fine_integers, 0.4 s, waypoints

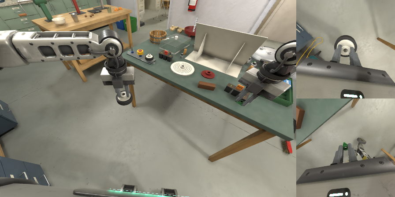R 420 -356 171, 0 0 -100, -81 -58 0, 16. L 419 135 172, 0 0 -100, 13 -99 0, 25. Base. Camera 116 5 518, 64 5 -77, 8 -100 0
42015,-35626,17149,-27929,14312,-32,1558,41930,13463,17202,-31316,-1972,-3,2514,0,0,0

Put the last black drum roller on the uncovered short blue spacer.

42135,-35514,17139,-27938,14323,-35,0,41930,13591,17144,-31325,-1976,30,0,8086,927,2257
